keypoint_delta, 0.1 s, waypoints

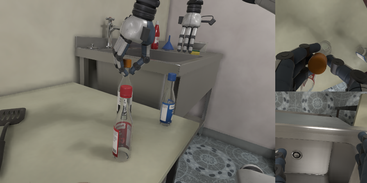R 231 36 814, 0 100 0, -40 0 -92, 126, tips 0 -75 145, 23 74 147, 0 74 147, -23 74 147. L -21 97 512, -20 96 17, 92 12 38, 17, tips 0 16 145, 23 -10 145, 0 -18 147, -23 -11 145. Camera 296, 3 31 95, 100 -9 0

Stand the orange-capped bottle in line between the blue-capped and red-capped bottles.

R500500501 L556502461488498494514501505t500494498i500499500m500509497r500499500
